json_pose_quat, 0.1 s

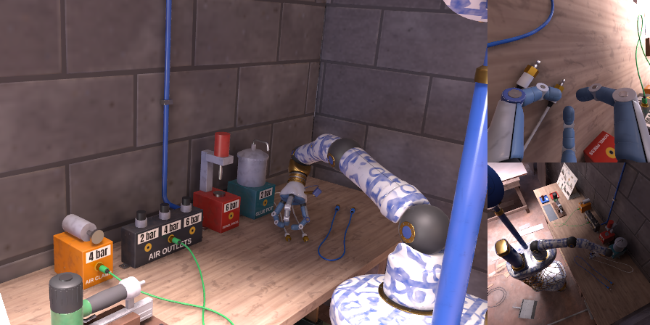R 543 -178 41, -26 60 -76, 64 70 33, 26, tips 0 -21 133, 18 10 133, -18 10 133. Base. Camera -313 1124 693, 60 -75 -28, -77 -64 6
{"arm": {"position": [0.543, -0.178, 0.041], "rotation": [0.231, -0.293, -0.891, -0.258], "gripper": 0.026, "thumb": [0.000, -0.021, 0.133], "index": [0.018, 0.010, 0.133], "middle": [-0.018, 0.010, 0.133]}, "base": [0.000, 0.000, 0.000]}

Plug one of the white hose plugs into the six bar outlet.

{"arm": {"position": [0.542, -0.183, 0.030], "rotation": [0.239, -0.280, -0.893, -0.260], "gripper": 0.025, "thumb": [0.000, -0.020, 0.133], "index": [0.018, 0.011, 0.132]}, "base": [0.000, 0.000, -0.001]}
